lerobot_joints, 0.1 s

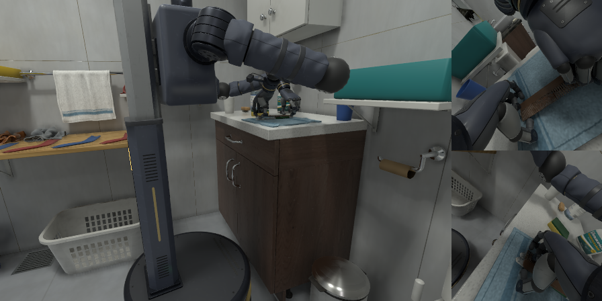R joints 69 25 -80 114 72 -63 2, 395 58 874, 0 -3 -100, 10 99 -3, 29, tips 16 16 107, 16 78 108, 6 43 74, -10 41 66, -21 40 60. L joints 61 26 -57 82 90 -78 -50, 543 41 871, 0 -3 -100, 10 99 -3, 29, tips 16 -16 107, 16 -78 107, 6 -44 74, -10 -41 66, -21 -39 60. Torso joints 639. Base. Camera -173 -810 1000, 40 88 -26, 91 -42 -3
{"right_j1.pos": 68.8, "right_j2.pos": 25.0, "right_j3.pos": -79.6, "right_j4.pos": 113.9, "right_j5.pos": 71.6, "right_j6.pos": -63.3, "right_j7.pos": 1.8, "right_grip.pos": 31, "right_thumb_x.pos": 16.2, "right_thumb_y.pos": 16.3, "right_thumb_z.pos": 106.8, "right_index_x.pos": 15.8, "right_index_y.pos": 78.0, "right_index_z.pos": 107.9, "right_middle_x.pos": 6.4, "right_middle_y.pos": 43.4, "right_middle_z.pos": 73.9, "right_ring_x.pos": -10.0, "right_ring_y.pos": 40.6, "right_ring_z.pos": 65.9, "right_little_x.pos": -21.1, "right_little_y.pos": 39.6, "right_little_z.pos": 59.6, "left_j1.pos": 60.6, "left_j2.pos": 25.5, "left_j3.pos": -56.7, "left_j4.pos": 81.9, "left_j5.pos": 90.1, "left_j6.pos": -78.2, "left_j7.pos": -50.2, "left_grip.pos": 31, "left_thumb_x.pos": 16.4, "left_thumb_y.pos": -16.3, "left_thumb_z.pos": 106.9, "left_index_x.pos": 15.9, "left_index_y.pos": -77.7, "left_index_z.pos": 107.4, "left_middle_x.pos": 6.4, "left_middle_y.pos": -43.7, "left_middle_z.pos": 73.8, "left_ring_x.pos": -9.8, "left_ring_y.pos": -40.5, "left_ring_z.pos": 65.9, "left_little_x.pos": -21.3, "left_little_y.pos": -39.1, "left_little_z.pos": 59.5, "t1.pos": 639.0, "forward.pos": 0.0, "left.pos": 0.0, "turn_left.pos": 0.0}

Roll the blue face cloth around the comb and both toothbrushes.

{"right_j1.pos": 68.2, "right_j2.pos": 25.0, "right_j3.pos": -80.0, "right_j4.pos": 113.7, "right_j5.pos": 71.0, "right_j6.pos": -62.8, "right_j7.pos": 1.5, "right_grip.pos": 31, "right_thumb_x.pos": 16.3, "right_thumb_y.pos": 16.2, "right_thumb_z.pos": 106.8, "right_index_x.pos": 15.9, "right_index_y.pos": 77.3, "right_index_z.pos": 107.8, "right_middle_x.pos": 6.4, "right_middle_y.pos": 43.4, "right_middle_z.pos": 74.0, "right_ring_x.pos": -10.0, "right_ring_y.pos": 40.6, "right_ring_z.pos": 65.8, "right_little_x.pos": -20.9, "right_little_y.pos": 39.6, "right_little_z.pos": 59.7, "left_j1.pos": 60.2, "left_j2.pos": 25.5, "left_j3.pos": -56.8, "left_j4.pos": 81.9, "left_j5.pos": 89.9, "left_j6.pos": -77.9, "left_j7.pos": -50.5, "left_grip.pos": 31, "left_thumb_x.pos": 16.3, "left_thumb_y.pos": -16.2, "left_thumb_z.pos": 106.8, "left_index_x.pos": 15.7, "left_index_y.pos": -77.8, "left_index_z.pos": 107.4, "left_middle_x.pos": 6.4, "left_middle_y.pos": -43.7, "left_middle_z.pos": 73.4, "left_ring_x.pos": -9.8, "left_ring_y.pos": -40.5, "left_ring_z.pos": 66.0, "left_little_x.pos": -20.7, "left_little_y.pos": -39.1, "left_little_z.pos": 59.1, "t1.pos": 639.0, "forward.pos": 0.1, "left.pos": 0.0, "turn_left.pos": 0.0}
